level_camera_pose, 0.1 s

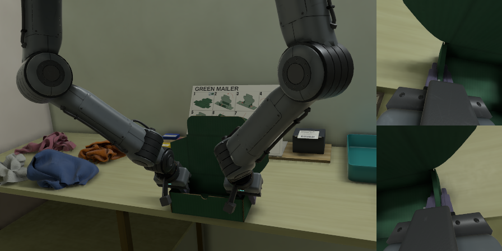R 142 486 936, 24 77 59, 93 0 -38, 14. L -54 485 1011, 24 76 60, 93 0 -37, 13. Base. Camera 525, -2 26 97, 100 8 0
R536621484524577559593500462014 L486621503524576560593500463013 B500500500

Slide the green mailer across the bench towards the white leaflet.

R532621477524577559593500462010 L483621496524576560593500462010
